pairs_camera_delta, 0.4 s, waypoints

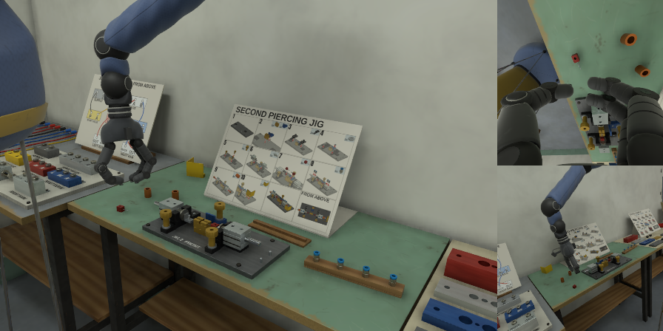R -328 47 1117, 5 98 19, 78 -16 60, 21, tips 0 -22 158, 15 21 161, -15 21 160. Base. Camera 521, 2 -94 -34

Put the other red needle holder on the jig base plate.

position x=-17 y=+28 z=+20 rotation rx=+0.7 ry=-11.8 rz=-4.1 grip=+1 thumb thumb_x=+0 thumb_y=+0 thumb_z=+0 index index_x=+0 index_y=+0 index_z=+0 middle middle_x=+0 middle_y=-1 middle_z=+0
